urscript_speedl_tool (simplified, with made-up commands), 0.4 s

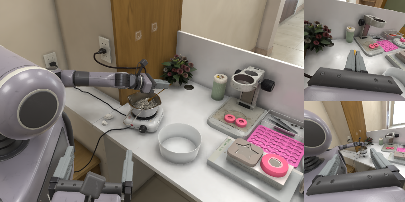R -95 354 318, 0 7 100, 100 9 0, 94. L 61 620 993, 88 32 35, 37 2 -93, 6. Camera 802, 0 58 81, 100 0 0

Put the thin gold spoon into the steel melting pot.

right: speedl(in_tool([0.000, 0.000, 0.000, 0.00, 0.00, 0.00]), a=5)
right: rq_move(0)
left: speedl(in_tool([-0.056, 0.001, -0.041, 0.00, 0.00, 0.00]), a=5)
left: rq_move(244)
